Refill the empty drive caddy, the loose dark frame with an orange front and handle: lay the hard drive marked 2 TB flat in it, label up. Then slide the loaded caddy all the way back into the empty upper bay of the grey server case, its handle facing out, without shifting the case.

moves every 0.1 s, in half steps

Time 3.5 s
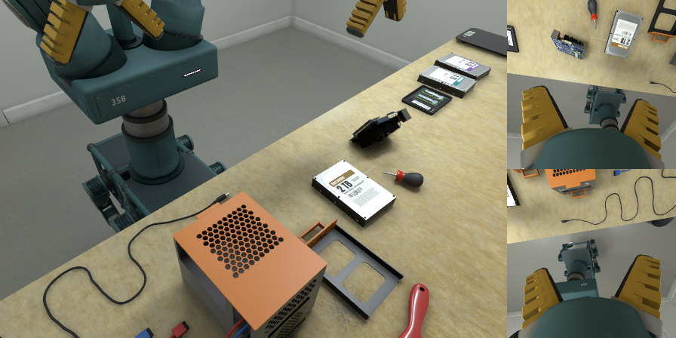C544 R455551358500600500426500433087e387479403 L559563415500600500426500433087e509491479

R500500500500500500494
R506506501500496500500 L500504497
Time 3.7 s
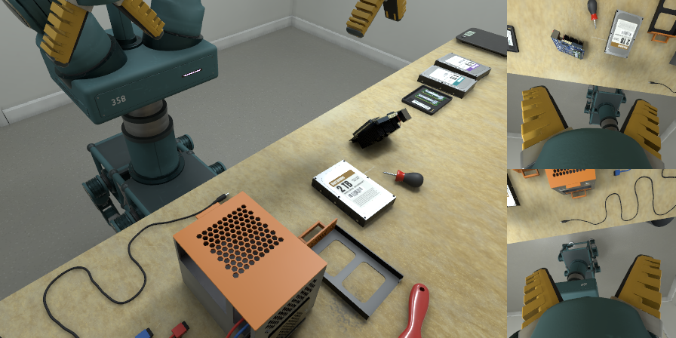C544 R455551358500600500426500433087e387479403 L559563415500600500426500433087e509491479

R516514501500492500489 L500512493
R530526500500484500500 L499524486
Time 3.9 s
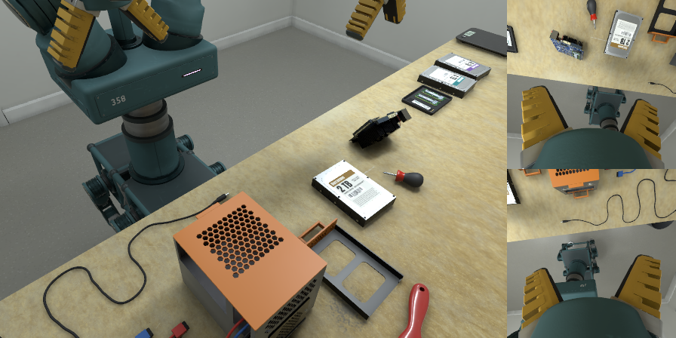C544 R457553358500600500429500430084e389480402 L559565414500600500426500433087e509491478

R546540498498474501483 L500536480500502500500
R557550500497468500500 L501544474
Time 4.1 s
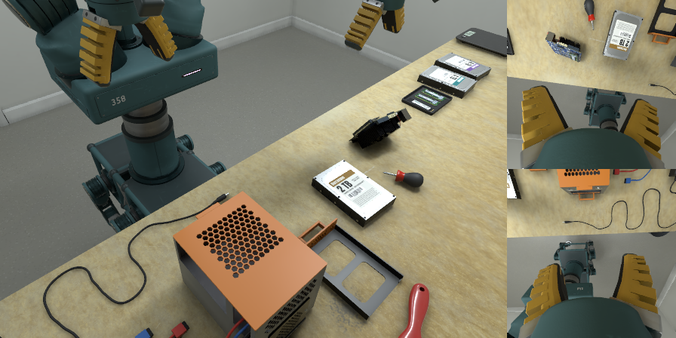C544 R463558358499600499437499422071e393481400 L559569412500600500425500433087e510493476

R563556501497466500493 L500550470
R564558499497464500500 L497552470500502500500
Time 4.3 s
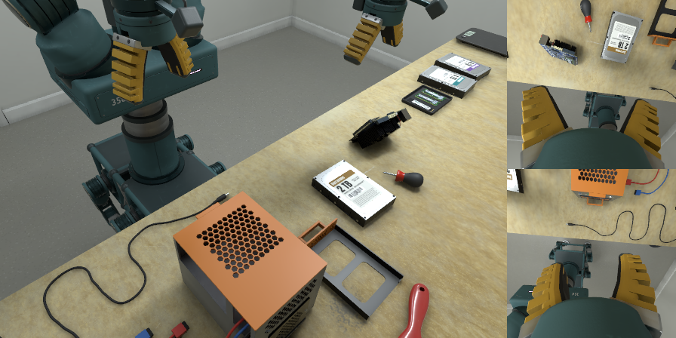C544 R468562358500600499445499417066e399483396 L559573409500600500425500433087e512495472

R564558499499464498492 L497550470
R564558502499464498500 L498550471
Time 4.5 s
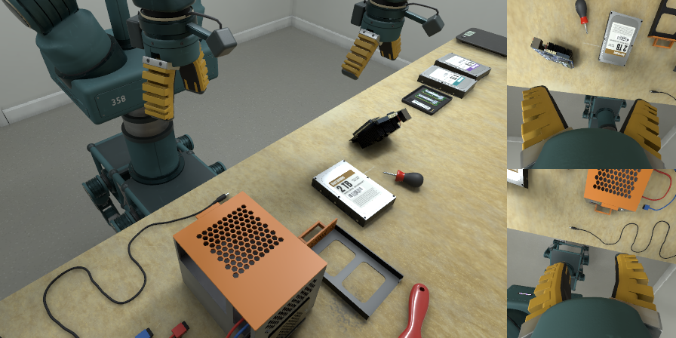C544 R475569358500600498457499410060e405487392 L559579406500600500425500434087e513498469

R564556502497464500493 L498550471
R564556502497464500500 L498550471500502500500
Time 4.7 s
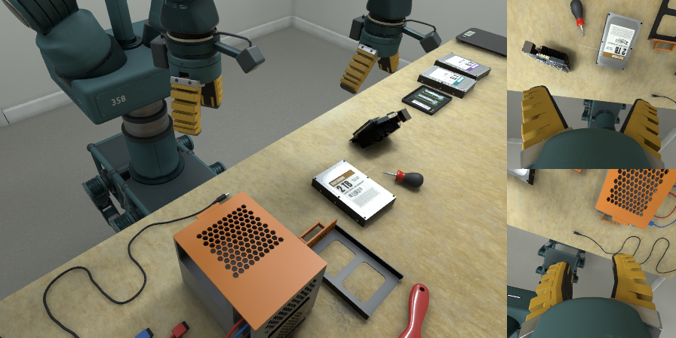C544 R482575359500600498470498405055e411490389 L559584403500600500425500434087e515501466

R563556501497464500492 L498550471
R564558499497464500500 L498550471499502498500
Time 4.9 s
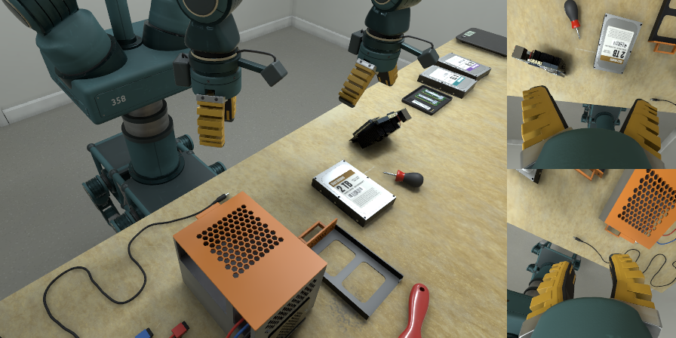C544 R491583359500600497486497401049e418495386 L559591399500600501424500435087e516505462

R566558501499464498492 L497550470
R566556501499464498500 L497550470500502500500
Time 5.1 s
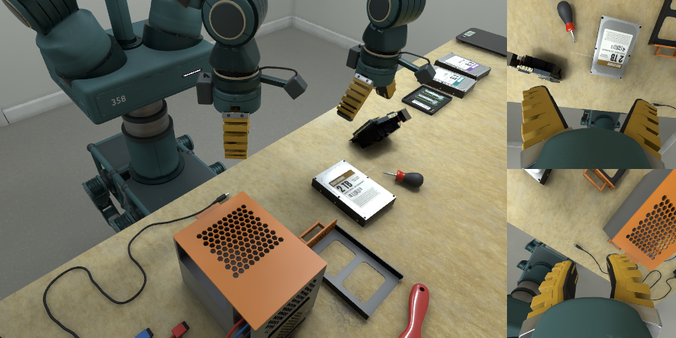C544 R498589359501600497500497400043e424500384 L559597395500600500424500435087e517508459

R562556499497464500500 L498550471
R563558498497464500500 L498552471498502501500
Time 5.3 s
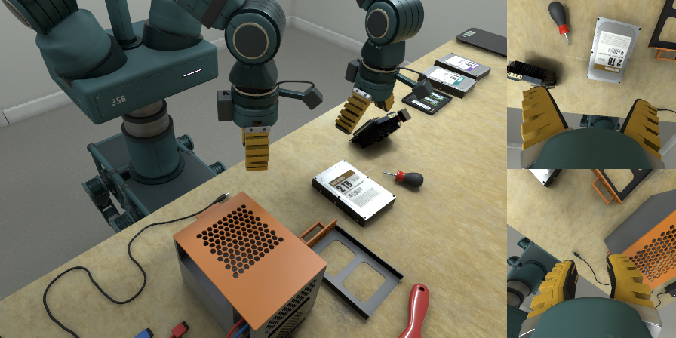C544 R505595359501600496514496401043e431506382 L558602392500600501423500436087e517512455

R564560495497464500500 L500552470
R564564489499464498500 L499554468499502498500
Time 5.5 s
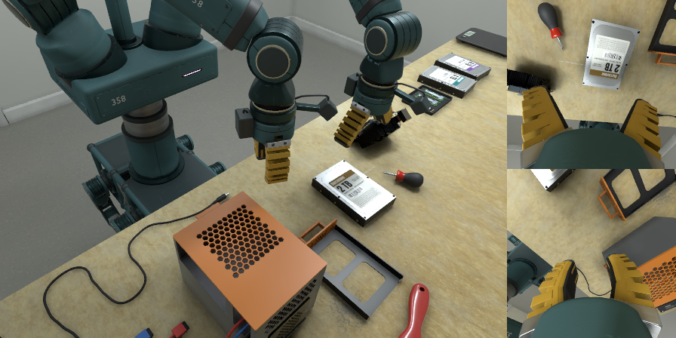C544 R512602358502600496527495404043e437513380 L558608389500600500423500436087e519517452

R562566483499464498500 L497558470
R562566479497464500500 L497560470500502500500
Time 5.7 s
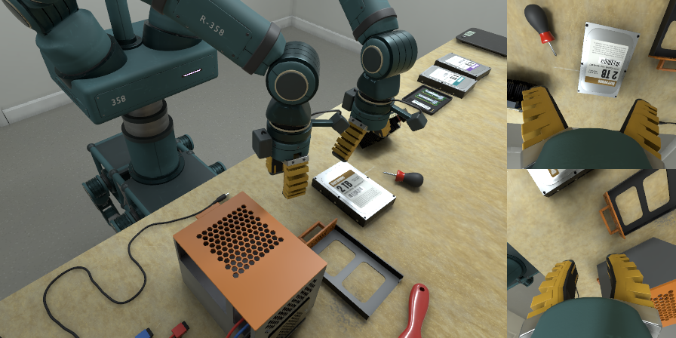C544 R519609356503600496540495408043e443521379 L558614385500600500422500437087e519522448

R563566478496464498500 L498560471
R560566477497464500500 L498558471500502500500
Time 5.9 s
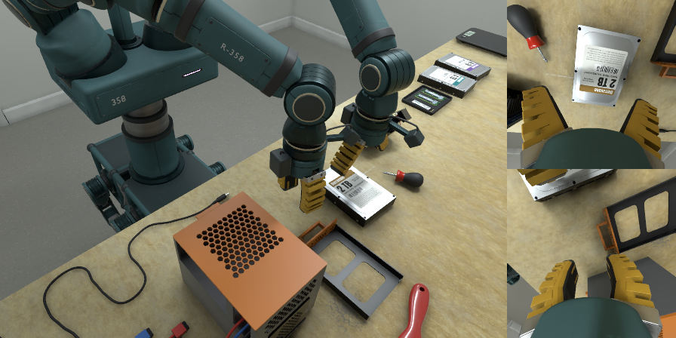C544 R525616354503600495552494415043e449530378 L558621382500600500422500437087e519527445

R556562478497466500500 L498554474
R546550481499472498500 L499544478
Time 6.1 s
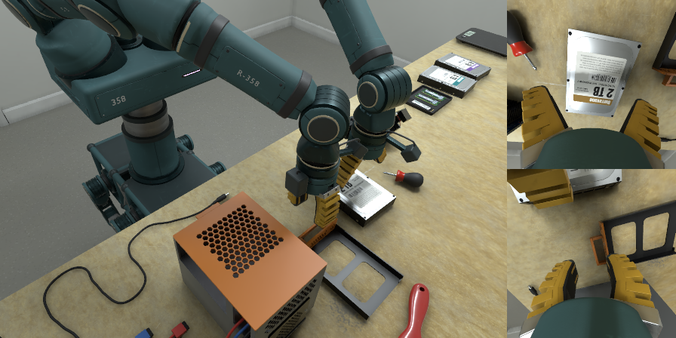C544 R530621352503600495560494420043e454541379 L558625380500600501422500438087e520533442

R532534486499482498500 L499530486
R517518492499490498500 L498516491
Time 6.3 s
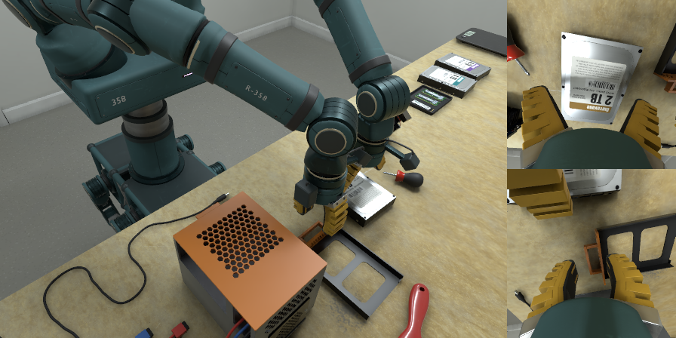C544 R534626351504600496566494425043e457548380 L558629378500600500422500438087e519537440

L499506496
R502500499
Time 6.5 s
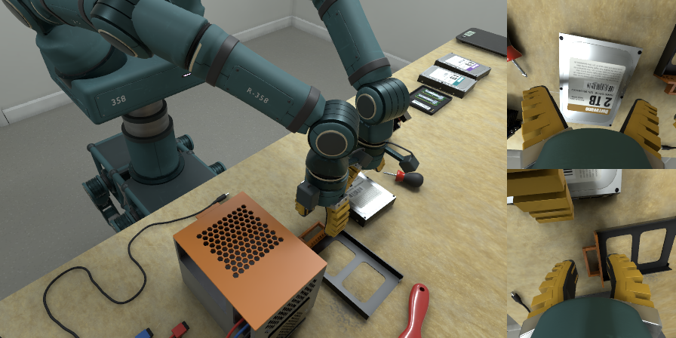C544 R534626350505600495567493426043e458549381 L558629378500600500422500438087e519538440

L500500500
hold
R500510500 L500508500
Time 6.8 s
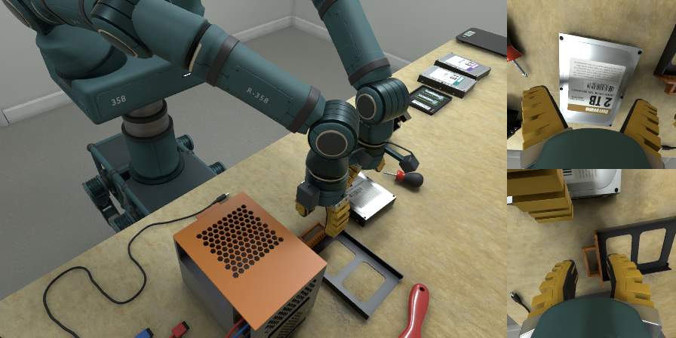C544 R534626350505600495567493426043e458549381 L558630378500600500422500438087e519538440

R502524499 L502520499
R500534497 L500528497
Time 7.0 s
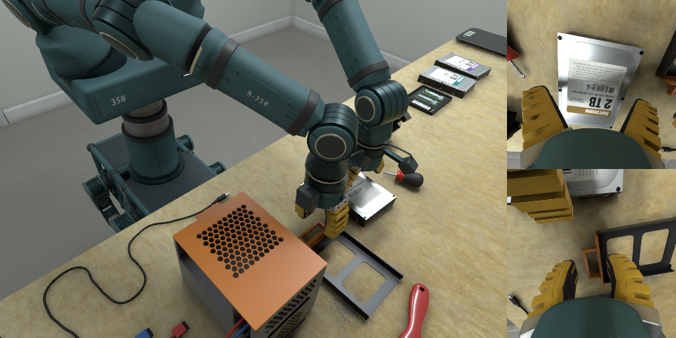C544 R535629350505600495567493426043e458551381 L558631378500600500422500438087e520539439

R500534497 L500530497
R499528498 L502524499
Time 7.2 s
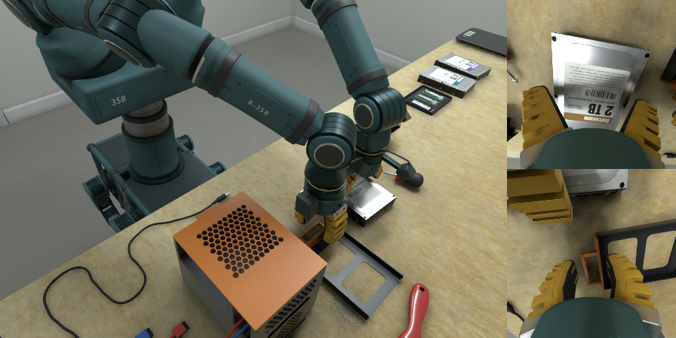C544 R535632350505600495567494426043e459554381 L558635377500600500422500438087e520542439

R500518500 L500516500
R500510500 L498508501
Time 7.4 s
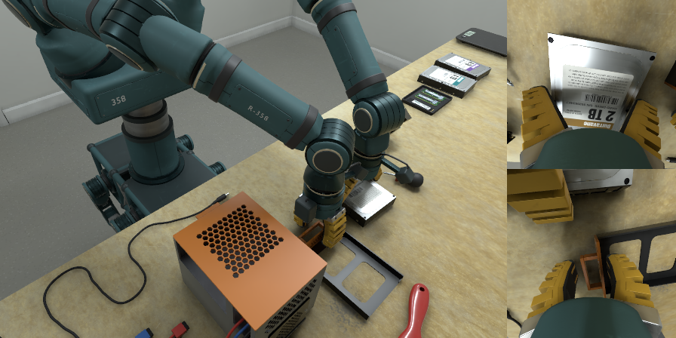C544 R535635350505600495567493426043e459555381 L558636377500600500422500438087e520543438

hold
R500502497500500500473
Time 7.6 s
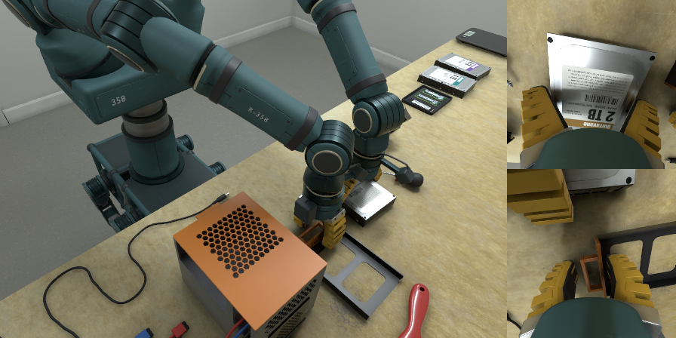C544 R535635350505600495567493426043e459556381 L558636377500600500422500438087e520543438

hold
R500500500
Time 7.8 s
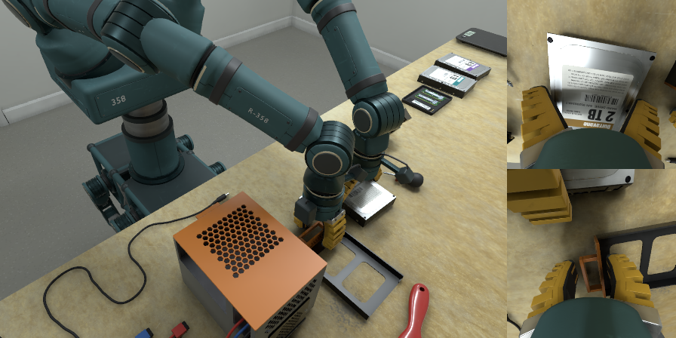C544 R535635350505600495567493426039e459556382 L558636377500600500422500438087e520543438

hold
hold
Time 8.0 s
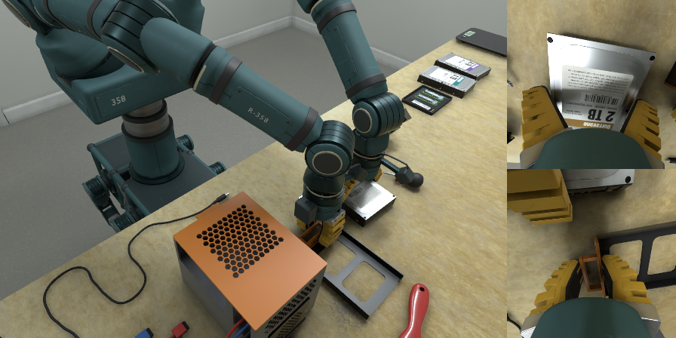C544 R535635350505600495567493426025e459556381 L558636377500600500422500438087e520543438

hold
hold
hold
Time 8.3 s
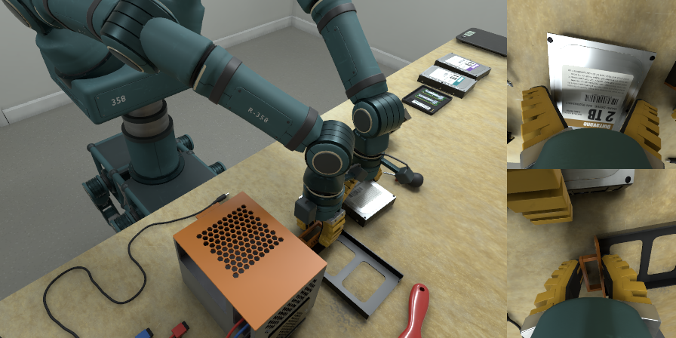C544 R535635350505600495567493426025e459556381 L558636377500600500422500438087e520543438

R500492500500500500490 L506504495500510500500
R500482503 L513506488500520500500
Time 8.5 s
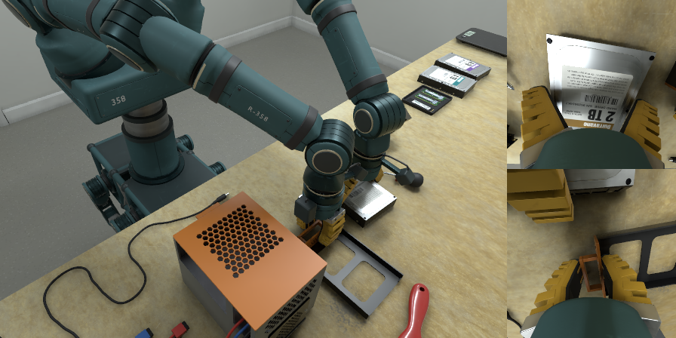C544 R534634350505600495567493426025e459555381 L559636377500600500419500442087e520544438

R496468505 L517506482500524500500
R488462514501500502500 L514506482500526500500
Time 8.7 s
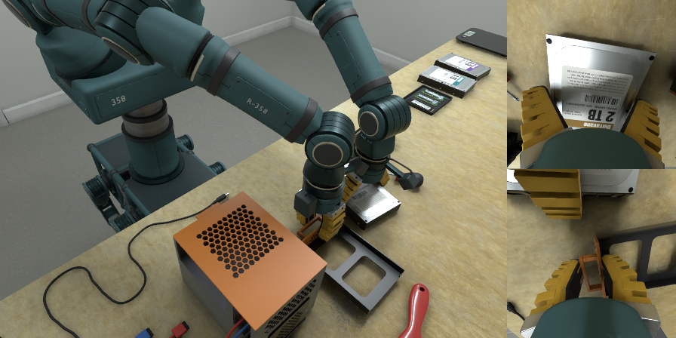C544 R534630351505600495567493426025e458552381 L560637375500600500414500449087e520547438

R473466530 L509506488500540500500
R457478549 L502506496500554500500
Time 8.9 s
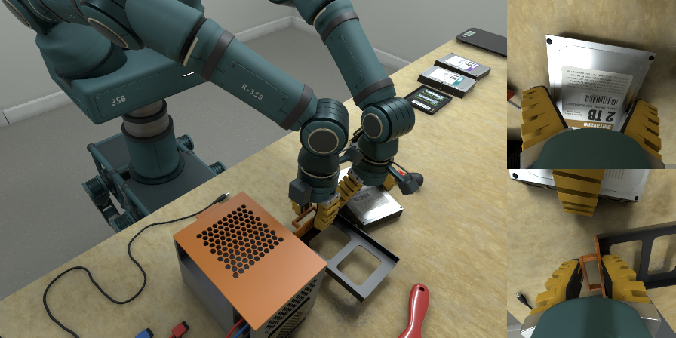C544 R530627355504600496567494426024e456545380 L561637374500600500407500464087e521549437

R441488564e458418487 L500506500500570500500
R433496575e460424493 L500506503500580500500
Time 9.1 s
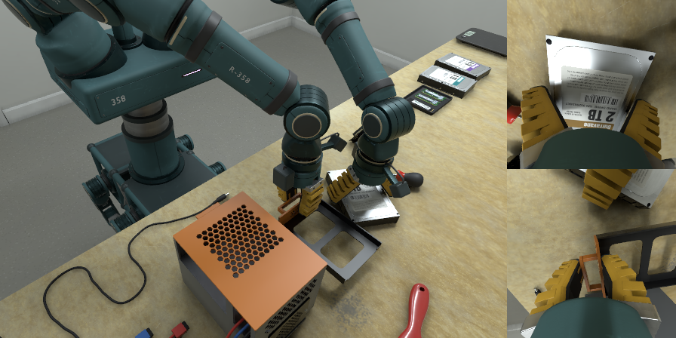C544 R525626360504600495567494426024e451536378 L561637374500600500402500482087e521550438

R429500578501500502504 L498506501500584500500
R428500581 L500506500502586499500
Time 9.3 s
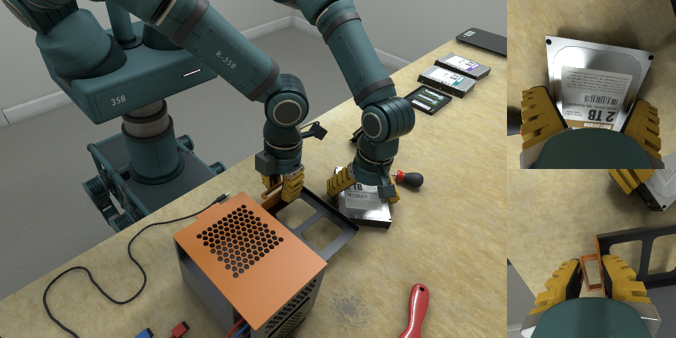C544 R515626371504600495567494426025e447528379 L561637374500600500402500520087e522550439

R430500580 L500506500502586499500
R431500581 L500506500500586500500
